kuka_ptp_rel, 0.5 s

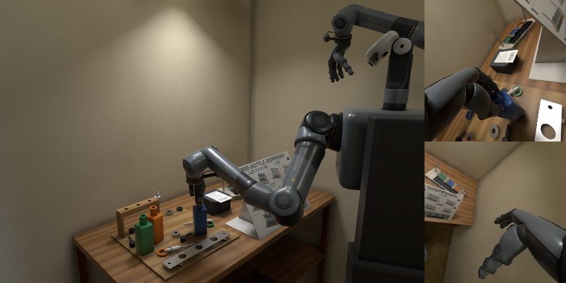R joints 143 30 -81 62 -69 105 -149, 387 117 641, -7 -39 -92, 89 39 -23, 96, tips 17 -13 122, 29 106 123, 6 107 125, -18 107 121. L joints -45 14 70 117 72 -79 -35, 73 641 146, 0 -1 -100, -93 -36 1, 24, tips 17 -27 124, 25 -67 125, 6 -66 125, -13 -40 66. Torso joints 741. Base. Camera -967 267 653, 93 29 -23, 29 -96 -1

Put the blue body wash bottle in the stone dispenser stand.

L: GRIP(2.2)
L: SET_thumb({thumb_x 3.9, thumb_y -31.8, thumb_z -15.6})
L: SET_index({index_x -0.7, index_y 14.4, index_z -6.4})
L: SET_middle({middle_x 0.0, middle_y 14.3, middle_z -8.2})
L: SET_ring({ring_x 0.2, ring_y -0.2, ring_z -3.6})
